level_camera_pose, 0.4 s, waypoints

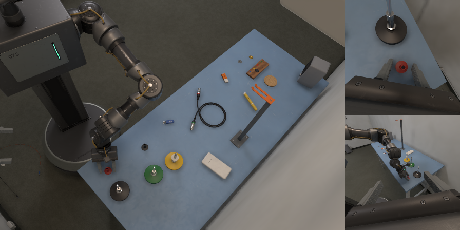R -483 879 317, 88 43 20, 29 -15 -95, 110. L -202 1228 337, 7 86 -51, -99 0 -13, 50. Camera 1252, 7 89 46, 100 -8 0
R379720329588543520529485405110 L449807334507586449401500487050

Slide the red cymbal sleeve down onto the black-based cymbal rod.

L449807334507586449401500487007
